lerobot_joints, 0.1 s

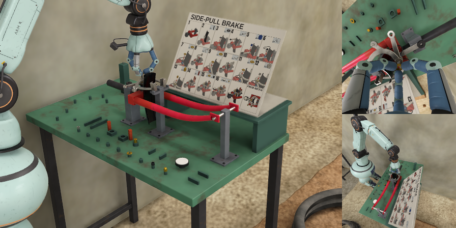R joints 25 18 96 5 58 -43, 440 -205 204, 0 0 -100, 96 28 0, 12, tips 0 -14 132, 13 7 132, -12 6 132. Torso joints 245. Base. Camera -912 -1121 826, 78 46 -43, 50 -87 -3
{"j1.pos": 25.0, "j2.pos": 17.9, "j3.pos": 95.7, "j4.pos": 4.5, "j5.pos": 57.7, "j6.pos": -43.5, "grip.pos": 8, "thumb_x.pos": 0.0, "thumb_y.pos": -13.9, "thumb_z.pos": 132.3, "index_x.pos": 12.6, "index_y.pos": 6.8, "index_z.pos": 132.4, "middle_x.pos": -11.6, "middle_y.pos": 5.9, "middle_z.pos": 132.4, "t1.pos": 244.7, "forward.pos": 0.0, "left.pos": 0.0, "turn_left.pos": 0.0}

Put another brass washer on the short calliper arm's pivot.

{"j1.pos": 25.0, "j2.pos": 18.5, "j3.pos": 95.9, "j4.pos": 4.6, "j5.pos": 57.2, "j6.pos": -43.9, "grip.pos": 0, "thumb_x.pos": 0.0, "thumb_y.pos": -9.8, "thumb_z.pos": 129.3, "index_x.pos": 6.5, "index_y.pos": 2.0, "index_z.pos": 127.4, "middle_x.pos": -5.7, "middle_y.pos": 3.9, "middle_z.pos": 129.3, "t1.pos": 244.7, "forward.pos": 0.0, "left.pos": 0.0, "turn_left.pos": 0.0}
